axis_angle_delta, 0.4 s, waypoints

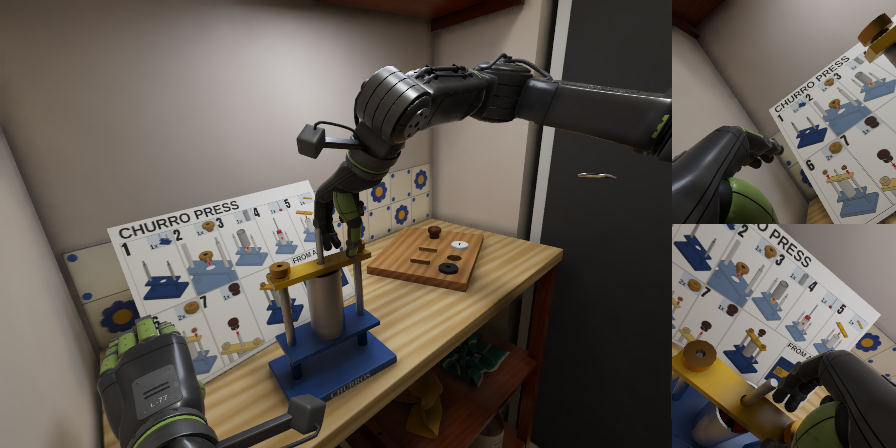R 463 64 218, 0 0 -100, 98 -18 0, 33, tips 16 23 124, 24 71 125, 6 71 126, -10 40 66, -21 39 59. L 512 320 130, 75 -14 -64, -63 11 -77, 96, tips 15 12 123, 21 -106 124, 4 -106 125, -13 -107 122, -28 -104 102. Base. Camera 143 383 407, 68 -66 -32, -72 -69 -9

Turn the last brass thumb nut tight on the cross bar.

right position: -1.8 -4.4 0.0; rotation: 0.77 -0.64 0.02 0.2; gripper: 3.4; thumb: -0.1 -0.1 0.0; index: 0.0 -0.1 0.0; middle: 0.0 0.0 0.0; ring: 0.0 0.0 -0.1; little: 0.0 0.0 0.0
left position: 0.0 -0.2 0.1; rotation: 0.90 -0.42 -0.08 0.2; middle: 0.0 0.0 0.0
